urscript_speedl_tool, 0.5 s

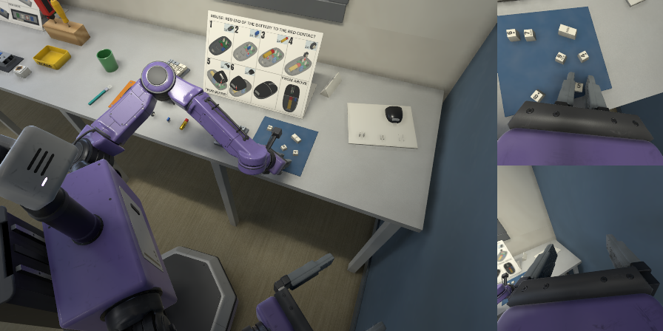R 109 473 72, 87 7 49, 50 -6 -87, 94. L 61 886 556, 47 77 44, 69 0 -73, 23. Camera 915, -5 85 52, 100 6 0

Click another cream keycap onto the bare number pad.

speedl(in_tool([0.000, 0.000, 0.000, 0.00, 0.00, 0.00]), a=5) # right
rq_move(0) # right
speedl(in_tool([0.000, 0.001, 0.000, 0.00, 0.00, 0.00]), a=5) # left
rq_move(228) # left
